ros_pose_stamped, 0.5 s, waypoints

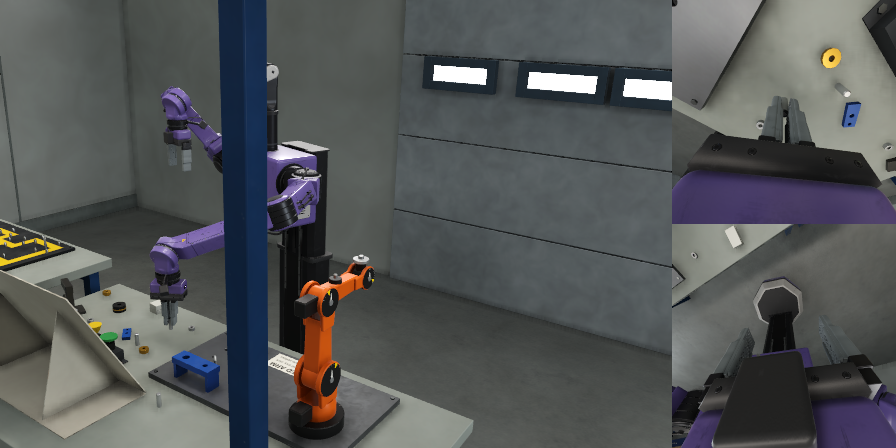R 341 -111 441, 0 0 -100, 0 -100 0, 94. L 574 264 76, 0 0 -100, 73 -69 0, 10. Base. Camera 1290 1849 925, -61 -73 -31, -77 64 3
right_pose: {position: {x: 0.3407, y: -0.1108, z: 0.4406}, orientation: {x: -1.000, y: 0.000, z: 0.000, w: 0.001}}
right_gripper: {position: 0.0940}
left_pose: {position: {x: 0.5743, y: 0.2640, z: 0.0763}, orientation: {x: -0.918, y: -0.396, z: -0.001, w: 0.000}}
left_gripper: {position: 0.0104}
base: {forward: 0.0000, left: 0.0000, turn_left: 0.000}

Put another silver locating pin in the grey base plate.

right_pose: {position: {x: 0.3409, y: -0.1110, z: 0.4402}, orientation: {x: -1.000, y: 0.000, z: 0.000, w: 0.000}}
left_pose: {position: {x: 0.5380, y: 0.3933, z: 0.0829}, orientation: {x: -0.918, y: -0.396, z: 0.002, w: 0.002}}
left_gripper: {position: 0.0001}
base: {forward: -0.0001, left: 0.0000, turn_left: 0.000}
